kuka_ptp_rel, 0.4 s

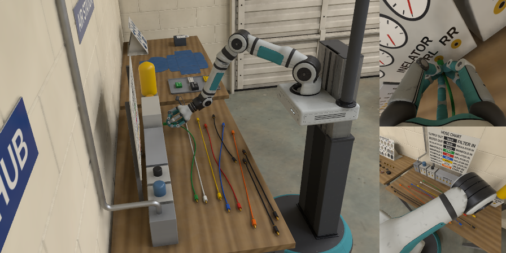R joints 33 65 90 -51 -44 -148, 735 -275 63, 88 7 -47, -48 15 -87, 6, tips 0 -9 140, 11 -4 142, 9 7 142, -9 7 142, -10 -4 142. Torso joints 774. Base. Camera 804 1659 1118, -9 -87 -49, -99 13 -5

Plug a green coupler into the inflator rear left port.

PTP_REL {A1 -0.61, A2 0.63, A3 -1.68, A4 -0.13, A5 0.88, A6 0.94}
GRIP(14.3)
